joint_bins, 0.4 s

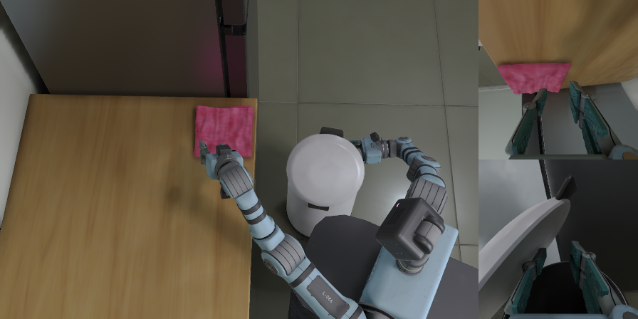R joints 0 41 28 -23 83 -120, 356 -437 480, 87 50 -2, 49 -85 -20, 42. L joints 103 -17 43 21 -97 -26, 587 -44 995, 57 -49 -65, 76 62 20, 40. Torso joints 5. Camera 109 625 2555, 23 -39 -89, -89 -45 -4

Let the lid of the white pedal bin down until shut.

92 135 161 155 100 136 89 128 128 128 128 128 128 85 128
